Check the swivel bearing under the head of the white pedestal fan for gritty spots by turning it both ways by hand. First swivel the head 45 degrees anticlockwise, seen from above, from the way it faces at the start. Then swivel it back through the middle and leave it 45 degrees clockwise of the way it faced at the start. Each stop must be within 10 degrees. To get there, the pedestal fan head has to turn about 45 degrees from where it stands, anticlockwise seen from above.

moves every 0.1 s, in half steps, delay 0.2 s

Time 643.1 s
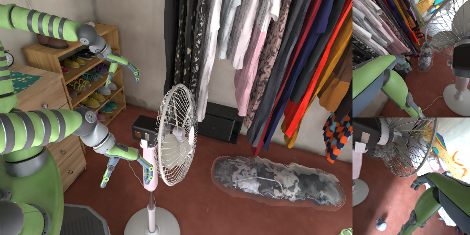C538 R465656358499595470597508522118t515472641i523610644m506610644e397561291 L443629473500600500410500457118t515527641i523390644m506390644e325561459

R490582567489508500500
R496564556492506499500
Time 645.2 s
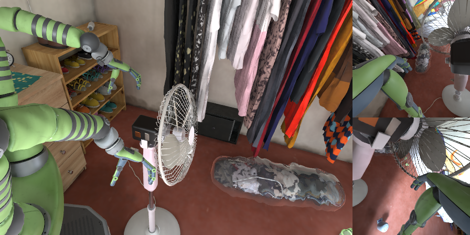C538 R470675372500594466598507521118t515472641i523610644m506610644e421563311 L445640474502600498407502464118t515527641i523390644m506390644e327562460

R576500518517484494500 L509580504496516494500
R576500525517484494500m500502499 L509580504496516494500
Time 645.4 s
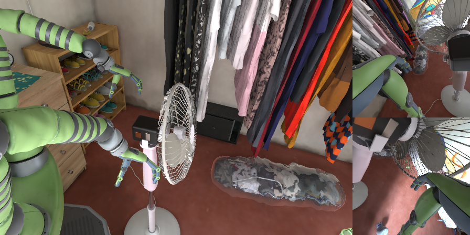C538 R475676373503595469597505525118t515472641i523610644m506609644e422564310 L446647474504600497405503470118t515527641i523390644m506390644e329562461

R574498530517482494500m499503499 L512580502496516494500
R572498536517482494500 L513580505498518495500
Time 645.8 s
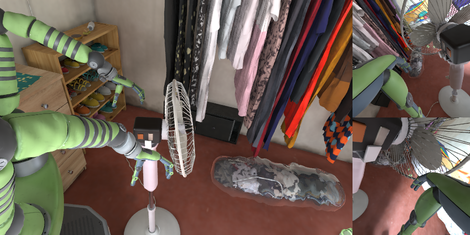C538 R488676379508597479593499536118t515472641i523610644m506609644e426565310 L448661475506600494402505479118t515527641i523390644m506390644e337563465

R554494544517484494500 L520568503496514494500
R545494540515486495500 L518558503495512496500
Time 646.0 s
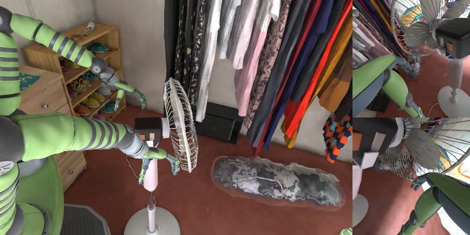C538 R494676383511598485591496541118t515472641i523610644m506609644e428567311 L450668475507599493401506485118t515527641i523390644m506390644e341565468

R532496534510490495500m500503499 L516546502497510497500
R526494527510492495500 L513532501499508497500
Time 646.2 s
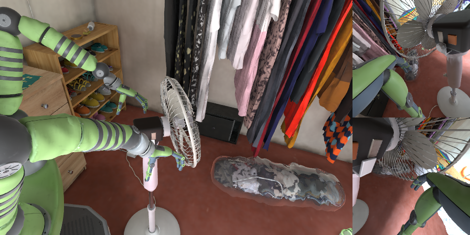C538 R499676387513599491589492545118t515472641i523610644m506610644e431568312 L452674475509599492401508489118t515527641i523390644m506390644e345567472

R517496522508494497500m500503499 L507518498
R512496513505494498500m500503499
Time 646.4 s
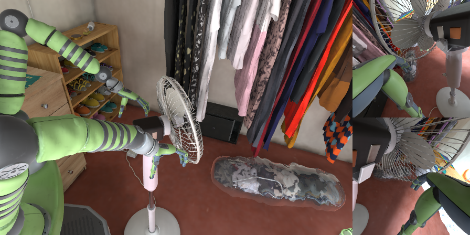C538 R502676390514599494588490547118t515472641i523610644m506610644e432568313 L453678476509599490401508491118t515527641i523390644m506390644e347569476

R505496508
hold
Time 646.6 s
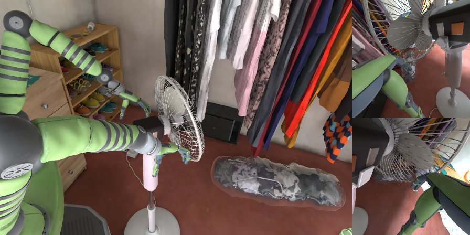C538 R504676392515599497587488548118t515472641i523610644m506610644e433569313 L454680476509599490401509493118t515527641i523390644m506390644e348570477

Rm501503499
hold
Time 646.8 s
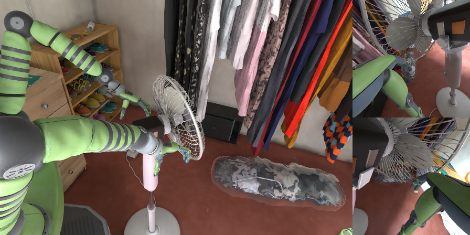C538 R504676393516599497586488549118t515472641i523610644m505611644e433569313 L454680475509599490401509493118t515527641i523390644m506390644e348570477

hold
hold
hold
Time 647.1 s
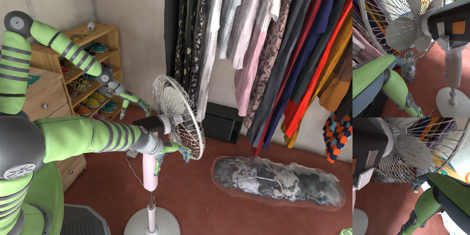C538 R505676393516599498586487549118t515472641i523610644m506612644e433569313 L454680475509599490401509493118t515527641i523390644m506390644e348570477

Rm501502500
hold
Rm501501500
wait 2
R492498482m500500499 L503498499500502500500
R489498462 L508498501
R500500434 L516496502498504499500
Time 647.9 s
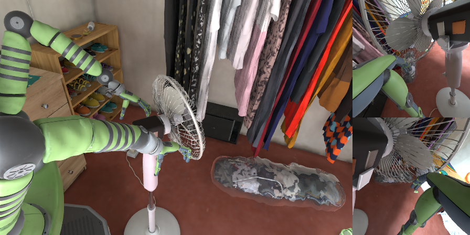C538 R504676393516599498586487549118t515472641i523610644m507612644e433569313 L454680476509599490401509493118t515527641i523390644m506390644e348570477

R515500416m500499501 L524496505498506499500
R535500402 L530496505498508499500
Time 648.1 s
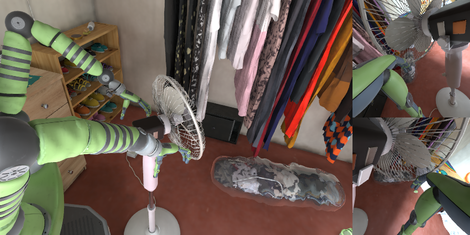C538 R504675388516599498586487549118t515472641i523610644m507611643e430568310 L456680476509599490401509494118t515527641i523390644m506390644e348571478

R550498397 L536498505498510499500
R561498397 L544496504498512499500
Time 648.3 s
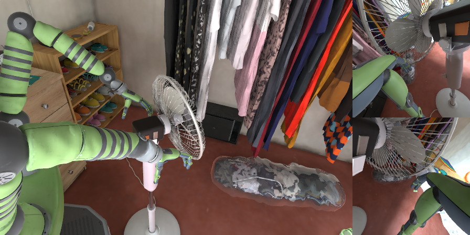C538 R507676380516599498586487550118t515472641i523610644m507611644e428567306 L458680476509599489400509496118t515527641i523390644m506390644e350572480

R568498400 L551496502496514499500
R575500404 L560494499496514499500
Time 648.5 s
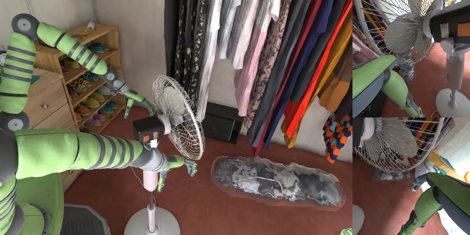C538 R512676371516599498586488549118t515472641i523610644m507611644e427567303 L461680477509599488400509499118t515527641i523390644m506391644e352574483

R578498408 L565494497496516499500
R574498419 L574492492496518499500m500498499
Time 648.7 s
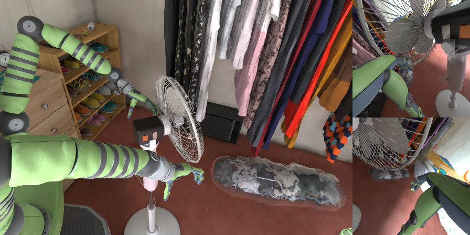C538 R518676362516599498586488550118t515472641i523610644m507611644e427568302 L466679477508599486400509504118t515527641i523390644m506391644e355577486

R566496433 L578492487496520499500m500497499
R555498450 L580492481496522499500m500496499
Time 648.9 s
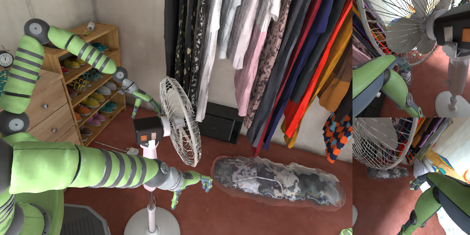C538 R525676355515599498586488549118t515472641i523610644m507611644e429569300 L472679476508599485401509509118t515528641i523390644m506392644e360581489

R543498465 L578492474496522499500
R525498480 L576490469496522500500m500496499
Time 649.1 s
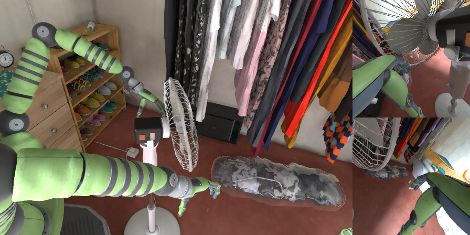C538 R530676350516599498586488549118t515472641i523610644m507611644e431571298 L479679475507598483402509515118t515528641i523390644m506391644e365585491

L574490464496520500500
L569490460494520498500m500496499
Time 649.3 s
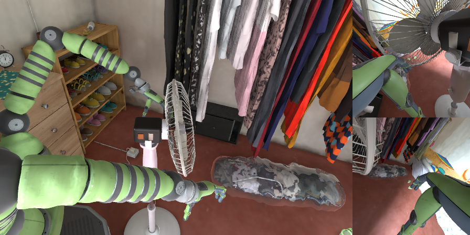C538 R533676348515599498586488549118t515472641i523610644m507611644e433572297 L486678473506598482403510521118t515528641i523390644m506390644e371590493

L566490455494520498500
L562490451494522498500
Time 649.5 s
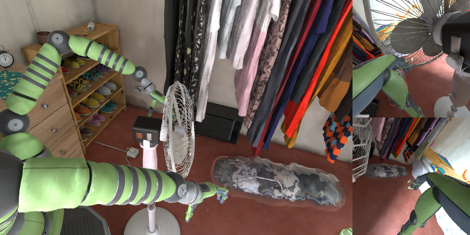C538 R534676348516599497586488549118t515472641i523610644m507611644e433572296 L492678469504598480404510527118t515528641i523390644m506390644e377594493

L559490445496522499500
L554490441496522499500
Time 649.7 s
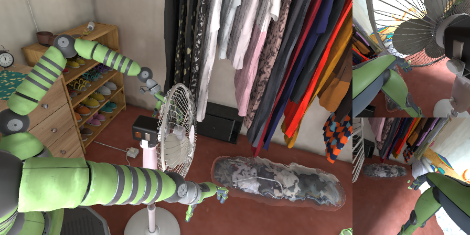C538 R534676348516599497586488549118t515472641i523610644m507611644e433572296 L498677465503597478406511533118t515528641i523390644m506389644e382598493

L549490437496522499500
L546488436496522499500m500498499
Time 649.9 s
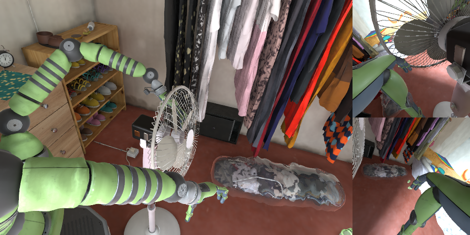C538 R534676348516599497586488549118t515472641i523610644m507611644e433572296 L503677461502597476409511539118t515528641i523390644m506389644e388602492

L541488432496522499500
L535488430496522499500
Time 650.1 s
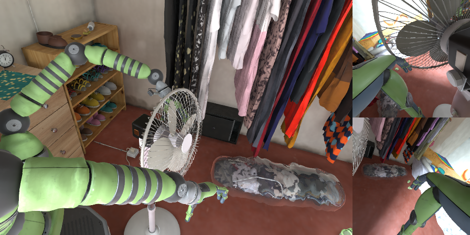C538 R534676348516599497586488549118t515472641i523610644m507611644e433572296 L507676455501597475411512545118t515528641i523390644m506389644e393605491

L528490432496522499500
L520490437496520499500m501498499
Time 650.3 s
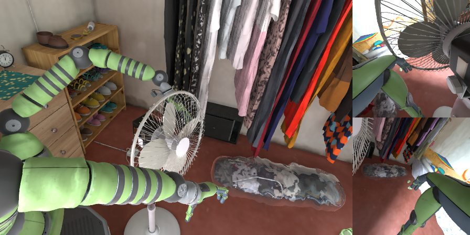C538 R534676348516599497586488549118t515472641i523610644m507611644e433572296 L510675450499597474414513550118t515528641i523390644m505389644e397608488

L512492445496516499500
L508492456496514499500
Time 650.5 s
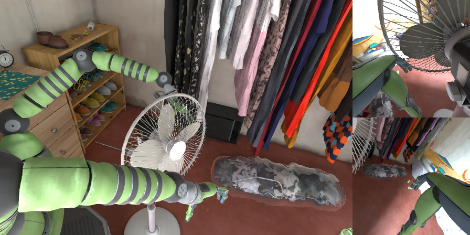C538 R534676348516599497586488549118t515472641i523610644m507611644e433572296 L513675444498596473418514555118t515528641i523391644m506388643e401610486

L503492463498512499500
L502492473i501497499m501500500
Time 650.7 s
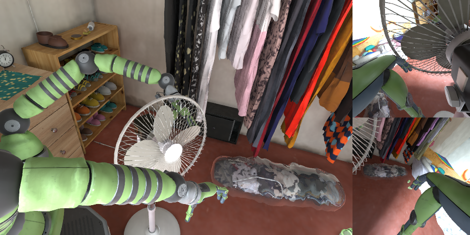C538 R534676348516599497586488549118t515472641i523610644m507611644e433572296 L513674440497596472420514558118t515528641i523392644m506388643e403612485

L500494478498506499500i501496499
Li501495499
